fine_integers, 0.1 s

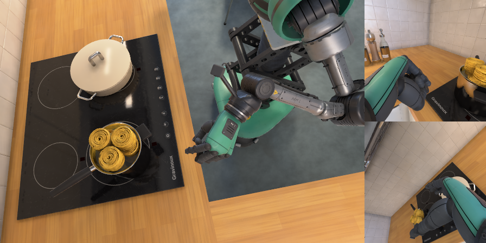R 450 88 1330, 37 91 -16, 87 -40 -28, 96, tips 15 -12 123, 21 106 124, 4 106 125, -13 107 122, -28 104 102. L 434 494 1052, 75 4 -67, -27 -89 -35, 0, tips 21 -44 80, 17 -48 125, 6 -44 75, -10 -40 66, -22 -39 60. Camera 413 650 1619, 4 -38 -92, -98 18 -12
45006,8806,132975,-17104,-8263,-11941,9600,1493,-1201,12307,2112,10563,12425,394,10631,12533,-1255,10666,12163,-2814,10435,10223,43423,49401,105188,-26164,5935,-11575,0,2101,-4449,8043,1748,-4809,12463,598,-4386,7480,-976,-4012,6596,-2240,-3885,5957

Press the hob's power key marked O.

45006,8810,132965,-17101,-8264,-11940,9600,1492,-1200,12307,2112,10562,12425,393,10631,12533,-1256,10666,12164,-2815,10434,10224,45772,45668,101145,-25939,6473,-10848,0,2082,-4422,8056,1744,-4865,12473,599,-4386,7470,-973,-4013,6586,-2238,-3886,5948
